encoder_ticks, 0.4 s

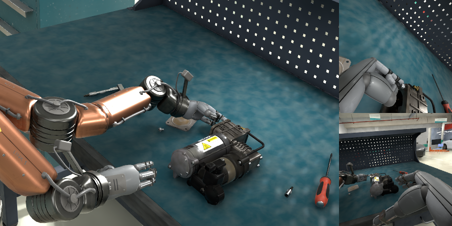R joints 2 27 -11 115 -89 -51 96, 503 -83 177, -5 86 -51, 97 16 17, 81, tips 13 -10 103, 18 89 104, 3 90 105, -11 90 102. L joints -25 107 -103 86 -23 -46 -145, 717 308 65, 91 -37 -18, -25 -85 47, 0, tips 18 -37 67, 15 -39 104, 5 -37 63, -9 -34 56. Torso joints 26. Camera 592 -946 874, -1 84 -54, 99 8 9
2073,2357,1918,3357,1037,1467,3142,81,13,-10,103,18,89,104,3,90,105,-11,90,102,1764,3261,871,3025,1791,1521,393,0,18,-37,67,15,-39,104,5,-37,63,-9,-34,56,26

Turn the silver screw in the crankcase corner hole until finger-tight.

2074,2356,1918,3356,1036,1467,3143,81,13,-10,103,18,89,104,3,90,105,-11,90,102,1745,3252,870,3044,1774,1513,399,0,18,-38,67,15,-37,103,5,-37,63,-9,-34,56,26
